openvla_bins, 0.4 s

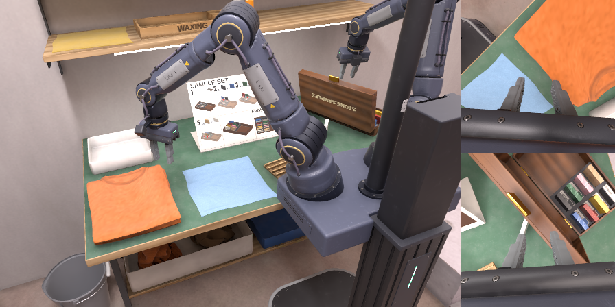R 479 -325 1398, 1 63 78, 100 -8 5, 36. L -210 13 1058, 3 84 55, -91 -20 36, 40. Base. Camera 1614, -4 -84 -55

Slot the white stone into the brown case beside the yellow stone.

79 178 128 135 158 147 84 128 128 128 128 128 128 93 128 128 128
